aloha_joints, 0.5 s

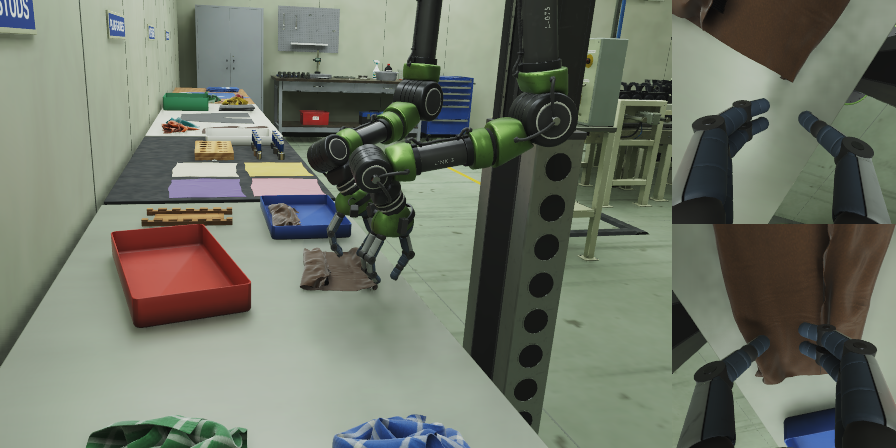R joints -34 -4 82 26 -105 44, 305 -20 861, 5 0 -100, 98 -17 5, 32, tips 0 -25 145, 12 24 146, -12 24 146. L joints -5 -18 97 16 -112 20, 278 170 874, 8 -5 -100, -96 -25 -6, 32, tips 0 25 146, 12 -24 146, -12 -24 146. Torso joints 830. Base. Camera 637 1257 1316, -22 -93 -29, -98 21 4
[-0.094, -0.314, 1.690, 0.273, -1.953, 0.355, 0.25, 0.000, 0.025, 0.146, 0.012, -0.024, 0.146, -0.012, -0.024, 0.146, -0.590, -0.068, 1.431, 0.450, -1.831, 0.767, 0.25, 0.000, -0.025, 0.145, 0.012, 0.024, 0.146, -0.012, 0.024, 0.146, 0.830, 0.000, 0.000, 0.000]

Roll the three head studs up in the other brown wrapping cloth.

[-0.276, -0.274, 1.649, 0.369, -1.921, 0.547, 0.26, 0.000, 0.025, 0.146, 0.012, -0.024, 0.146, -0.012, -0.024, 0.146, -0.539, -0.212, 1.580, 0.474, -1.830, 0.793, 0.25, 0.000, -0.025, 0.145, 0.012, 0.024, 0.146, -0.012, 0.024, 0.146, 0.830, 0.000, 0.000, 0.000]
